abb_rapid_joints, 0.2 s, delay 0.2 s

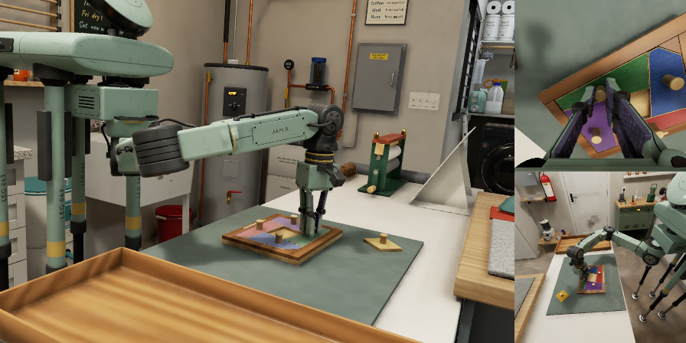R joints 44 100 -78 100 103 -100 -88, 720 61 54, 0 0 -100, -55 -83 0, 15. Torso joints 598. Base. Camera 1036 -868 360, -44 88 -19, 88 46 7
MoveAbsJ [44.1,100.3,-77.6,99.8,102.5,-100.2,-88.5], vmax, fine, tool0;
g_MoveTo 15.0;
Set_torso [598.3];
Set_base [0.0,0.0,0.0];

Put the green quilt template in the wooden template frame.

MoveAbsJ [43.8,100.3,-77.9,99.6,102.5,-100.4,-88.4], vmax, fine, tool0;
g_MoveTo 38.2;
Set_base [-0.1,0.0,0.0];
